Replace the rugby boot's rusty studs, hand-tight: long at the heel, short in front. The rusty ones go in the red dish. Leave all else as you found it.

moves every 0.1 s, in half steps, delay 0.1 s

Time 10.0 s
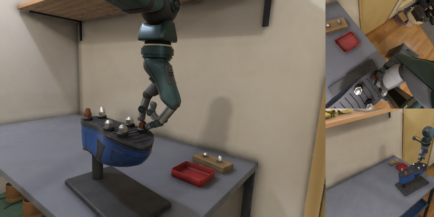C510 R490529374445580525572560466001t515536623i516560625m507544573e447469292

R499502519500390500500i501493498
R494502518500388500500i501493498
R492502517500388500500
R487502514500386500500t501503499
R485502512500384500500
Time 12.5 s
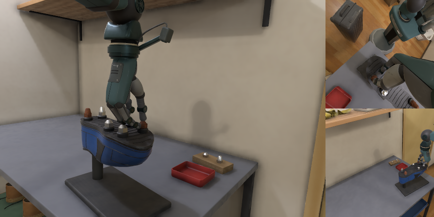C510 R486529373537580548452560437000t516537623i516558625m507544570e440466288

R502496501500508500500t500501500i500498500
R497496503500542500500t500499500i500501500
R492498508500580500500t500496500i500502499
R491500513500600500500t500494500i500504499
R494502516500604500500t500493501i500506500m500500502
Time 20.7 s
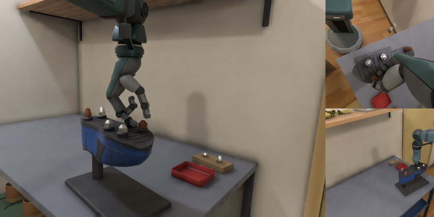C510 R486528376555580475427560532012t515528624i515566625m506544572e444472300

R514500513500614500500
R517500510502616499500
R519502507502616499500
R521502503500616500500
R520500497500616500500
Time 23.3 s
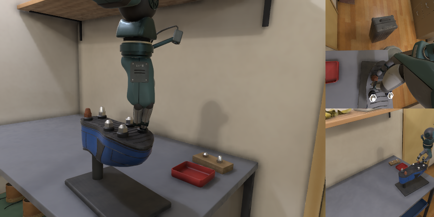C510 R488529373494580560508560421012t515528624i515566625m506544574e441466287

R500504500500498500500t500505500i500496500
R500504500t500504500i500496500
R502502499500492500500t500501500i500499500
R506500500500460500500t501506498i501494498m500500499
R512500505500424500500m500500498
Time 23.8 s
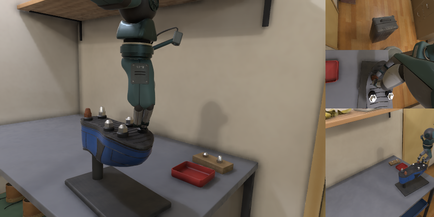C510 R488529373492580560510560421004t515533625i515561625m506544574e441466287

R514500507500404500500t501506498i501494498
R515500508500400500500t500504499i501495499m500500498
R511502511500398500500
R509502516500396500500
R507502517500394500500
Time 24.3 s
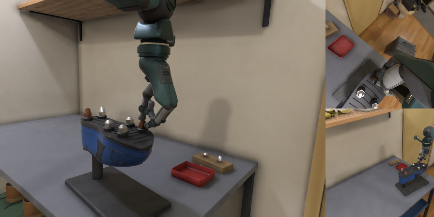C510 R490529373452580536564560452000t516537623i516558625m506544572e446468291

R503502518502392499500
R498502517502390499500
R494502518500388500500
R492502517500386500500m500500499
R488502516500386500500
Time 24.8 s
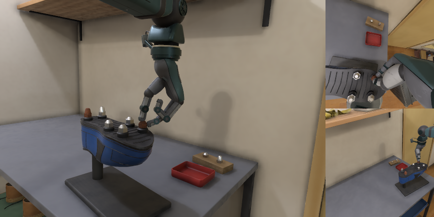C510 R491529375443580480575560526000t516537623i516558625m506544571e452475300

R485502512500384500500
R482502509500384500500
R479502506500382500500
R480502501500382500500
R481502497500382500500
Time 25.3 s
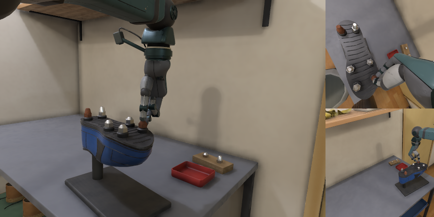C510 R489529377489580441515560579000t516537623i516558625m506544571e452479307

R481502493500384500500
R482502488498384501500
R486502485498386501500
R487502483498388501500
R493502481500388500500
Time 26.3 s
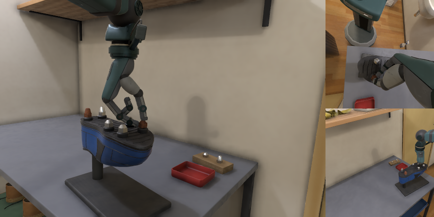C510 R486529375558580516423560479000t516537623i516558625m506544571e441469294

R511502487500406500500
R508502492500440500500
R505502497500476500500
hold
hold
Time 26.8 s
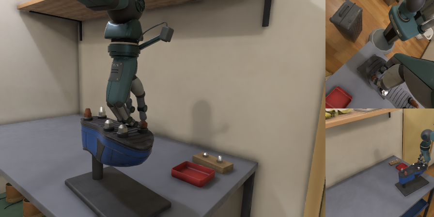C510 R487529373537580548451560437000t515537623i516558625m506544571e440466289

R502500501t500501500
R501496502500508500500i500499500
R497496505500542500500t500499500i500501500
R492498508500578500500t500496500i500503500
R489500513500598500500t500494500i500504499
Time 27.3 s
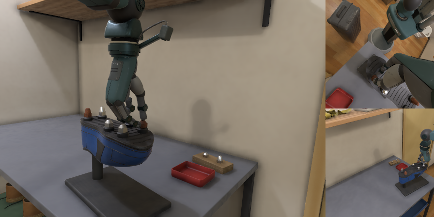C510 R487528373542580543445560442000t515537623i516560625m506544571e440466289

R492500515500604500500
R496502516500604500500t500496500i499503500m500500501
R500500516500606500500t500496501i499502501m500500502
R505500517500608500500i499502501m500500502
R509500516500610500500m500500502
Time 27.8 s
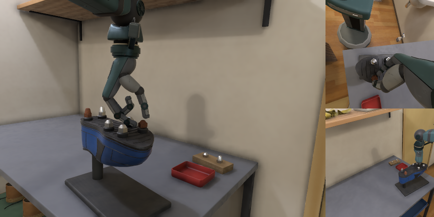C510 R486528375560580493421560509009t515530623i515564625m506544571e443471298

R510500516502612499500t500499500m500500502
R514500513502612499500t500499500
R517500510500614500500
R519502507500616500500i500501500
R519502503500616500500
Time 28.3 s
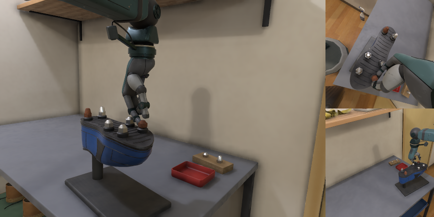C510 R488528377526580446465560572012t515528624i515565625m506544574e449478307

R518498497500616500500
R519500493500616500500
R518500491502616499500
R515500488502616499500
R510498485500614500500
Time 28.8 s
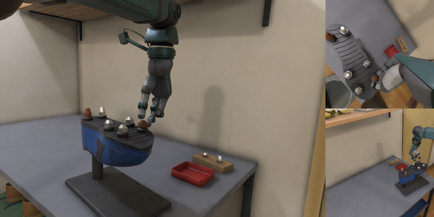C510 R490529377466580450545560566013t515528624i515566625m506544574e453478305

R508500483500614500500
R506500482500612500500
R501500481500610500500
R497498482500608500500
R493498483500608500500
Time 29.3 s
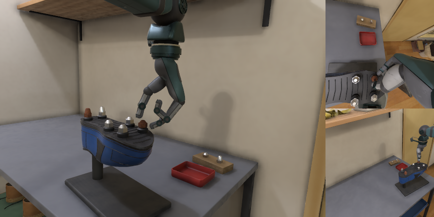C510 R491529374440580502580560496013t515528624i515566625m506544574e450472296

R490500484500606500500
R488500487500604500500
R487500491500602500500
R486500493500600500500
R487500497500592500500
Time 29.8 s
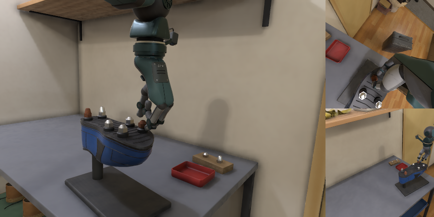C510 R489528373467580551544560433013t515528624i515566625m506544574e444467288

R491500498500558500500
R496500499498522501500
hold
hold
R500504500500502500500t500505500i500495500
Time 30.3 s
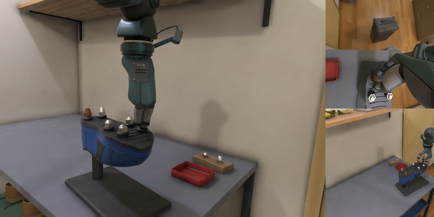C510 R488528373492580560511560421013t515528624i515566625m506544574e441466287

R500506500
Ri500495500
R502500501500494500500t500504500i500495500
R507500502500460500500t500499500i500499500
R511500503500424500500t501505499i501493498m500500499
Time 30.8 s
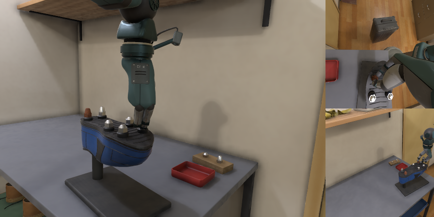C510 R488529373492580560511560421005t515533624i515561626m506544574e442466287

R514500507500404500500t501507498i502491497m500500498
R515500508500400500500i501492498
R512500513502396499500t500505499m500500498
R508502514502396499500
R507502517500394500500
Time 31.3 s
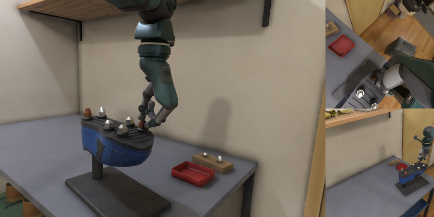C510 R490529373448580530569560460000t515536624i516559626m507544572e447469292

R503502518500392500500t500503499m500500499
R499502519500390500500
R494500518502390499500m500500499
R490502517500388500500m500500499
R487502514500386500500
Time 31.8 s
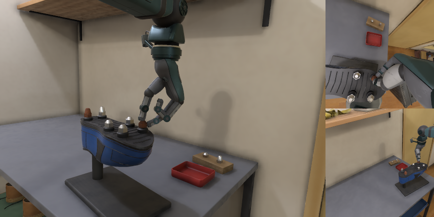C510 R491529375443580479575560527000t515536624i516558625m507544571e452475300

R484502510500384500500m500500499
R481500507500384500500
R481500505500384500500m500500499
R480502501500384500500
R480502495500382500500
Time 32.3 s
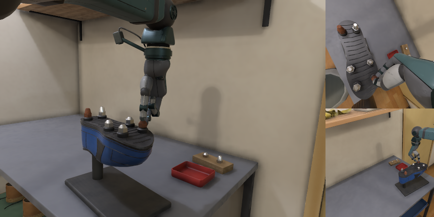C510 R489529377489580441515560579000t515536623i516558625m507544569e452479307

R481502491500384500500
R484500488498384501500
R488502485498386501500
R489502482500386500500
R493500481500388500500
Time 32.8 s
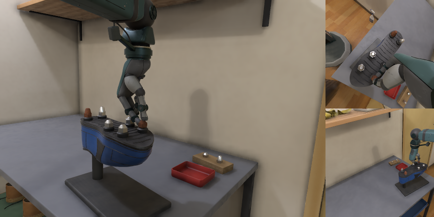C510 R487529377546580461440560552000t516536623i516558626m507544569e446475304

R497502480498390501500
R501502481498392501500m500500499
R505502480500394500500
R507502481500396500500
R510502483498398501500i501493498
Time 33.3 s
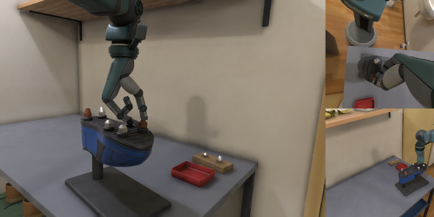C510 R486529375558580517423560479000t516536623i516558626m507544568e441469294

R513502486498406501500
R511502493500440500500
R506502498500476500500
hold
hold
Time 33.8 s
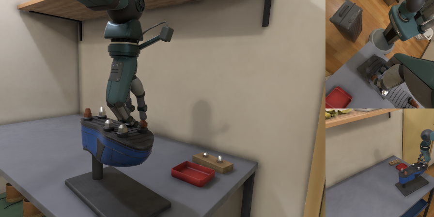C510 R487529373537580548451560437000t515536623i516558626m507544568e440466289

R504498499t500502499i501495498
R502496501500508500500t500501500i500498500
R497496505502540499500t500499500i500501500
R492498508502576499500t500496501i500503500
R490500511500596500500t500494500i500504499
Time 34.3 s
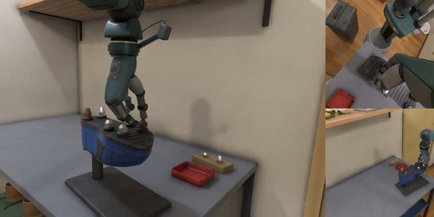C510 R487528373545580541441560446001t515536623i516560626m507544568e440466289

R493502514500600500500t500494500i499507499m500500502
R498500515500602500500t500495501i499505500
R500500516500602500500m500500502
R503500518500604500500m500500502
R505500517500606500500t500499500
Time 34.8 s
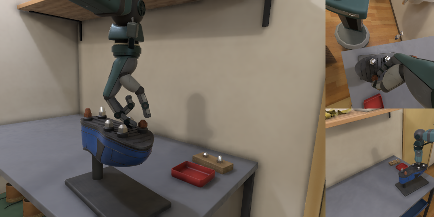C510 R486528375559580490421560513012t515529624i515566625m507544570e442471298

R508500514500608500500m499500502
R513500511500608500500m499500502
R517500510502610499500
R517502508502612499500m500500502
R518500506500612500500
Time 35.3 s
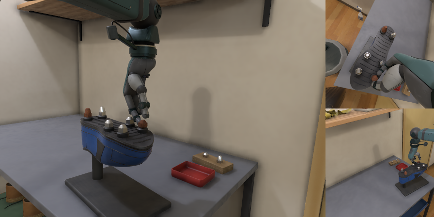C510 R488528377525580445468560573013t515528624i515566626m506544573e448477306

R518500499500612500500
R519500495500612500500
R516500491500612500500
R513500488500612500500
R511500487502604499500
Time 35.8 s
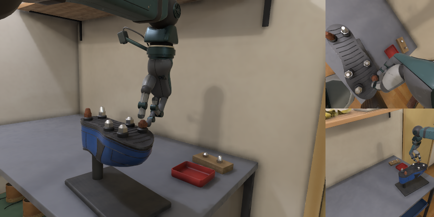C510 R490528377466580450544561566013t515528624i515567626m506544574e453479306

R506498490502568499500
hold
R501500502500504500500
hold
R500500500t500505500i500494500
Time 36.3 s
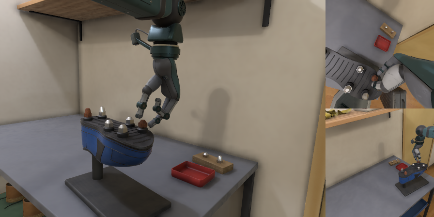C510 R490528376450580468567560543013t515528624i515567626m506544574e452476302

R498504501
R498506501t501505500i501494500
Rt500504500i500496500
R498502501500492500500t501506498i501492498m500500499
R495502505500456500500m500500498
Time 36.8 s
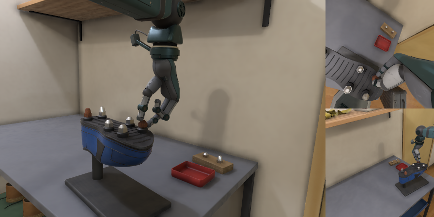C510 R490529376450580467567560544004t515533625i515560626m506544574e452476302

R490502509500414500500t500507498i501492497m500500497
R486500510500392500500i501493498
R483500507498388501500m500499498
R482500503498388501500
R481502499500388500500i501493498
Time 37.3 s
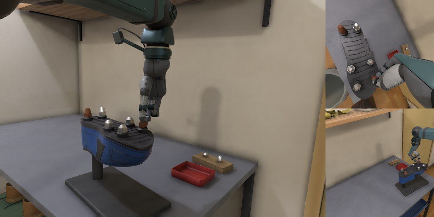C510 R489529377489580441515560578001t516535624i516558625m506544571e452479306

R482502494500388500500m500500499
R483500492500388500500
R487502489500388500500
R488500487500390500500m500500499
R492500486500392500500
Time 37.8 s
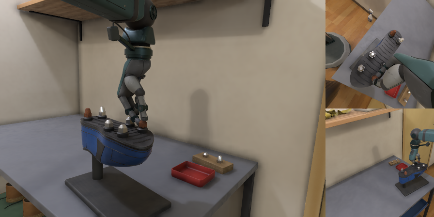C510 R487529377544580459441560554001t515535624i516558625m506544570e447476304

R495502483498394501500m500500499
R497502482498396501500
R502502483500396500500m500500499
R504502484500398500500
R507502486500400500500
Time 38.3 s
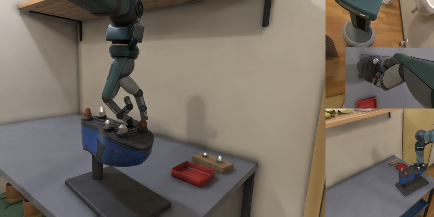C510 R486529375559580513422560484000t515535624i516558625m506544569e441469296

R511502487498402501500m500500499
R511502489498408501500
R509502494500440500500
hold
hold
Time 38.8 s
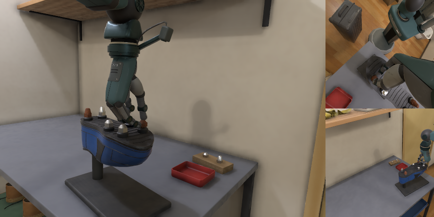C510 R487529373537580548451560437000t515535624i516557625m506544568e440466289

hold
R502500501t500503499i500497499
Rt499500500i500499500
R502500501t500498500i500502500
R501500502500508500500t500496500i500504500
R497502503508540498500t500491500i499509499m500500502
R491504506517576495500t500490500i499510499
R488502507522596498500t500495500i500506500m500500502
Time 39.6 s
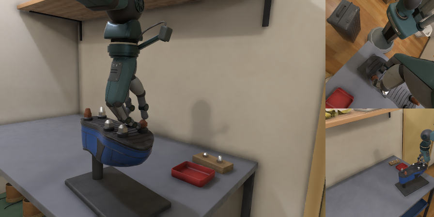C510 R487529373543579545445562444008t515531624i516562625m506544569e439466288

R489508511525602502500i499509501m500500502
R495506514526604505500i499505501m500500502
R499500511529606509500i500501501m500500502
R499500513530606513500i500499500m500500502
R503498512531606516500m500500502
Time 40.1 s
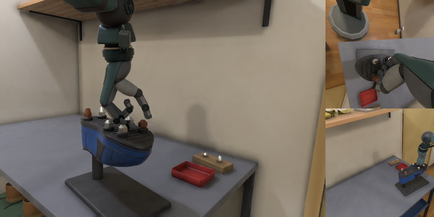C510 R486530374567574509426564521016t515526624i515569625m506544572e437465286

R506498509534606520500
R508498508535606524500
R510496506538606527500
R511498501539604529500
R512498497542602532500
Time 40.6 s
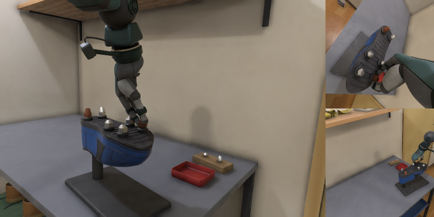C510 R487530376542588478474535590016t515526624i516568625m506544574e437464283

R511498495545602536500
R512500493547600537500
R511502489548596541500
R507504488551594542500
R505504488551584542500
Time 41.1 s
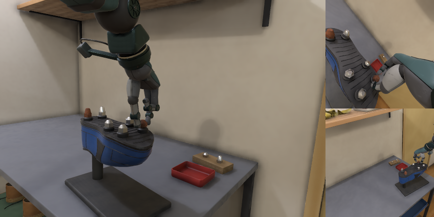C510 R488530375496600499554503584016t515526624i516568625m506544574e434461274

R504502491532552527500
R503502495511520511500
hold
R502502499500500500500
hold
